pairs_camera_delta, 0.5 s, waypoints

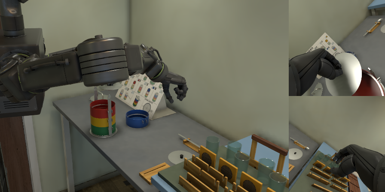R 104 8 1036, 17 87 46, 88 -35 34, 19, tips 13 24 105, 20 55 106, 6 55 106, -8 33 56, -18 33 50. L -176 -65 1600, -1 92 38, -85 20 -49, 6, tips 13 -29 104, 17 -47 106, 3 -48 105, -11 -41 102, -23 -43 92. Base. Camera 820, 2 -93 -38

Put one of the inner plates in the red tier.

R: position x=+1 y=+1 z=+0 grip=-1 thumb thumb_x=+0 thumb_y=+0 thumb_z=+0 index index_x=+0 index_y=+0 index_z=+0 ring ring_x=+0 ring_y=+0 ring_z=+0 little little_x=+0 little_y=+0 little_z=+0 | L: position x=-39 y=+11 z=-15 rotation rx=-0.3 ry=-0.1 rz=+0.5 grip=-6 thumb thumb_x=+1 thumb_y=-17 thumb_z=-6 index index_x=-1 index_y=+11 index_z=-4 middle middle_x=+1 middle_y=+6 middle_z=-3 little little_x=+0 little_y=-1 little_z=+0 | base forward=+0 left=+0 turn_left=+0.0
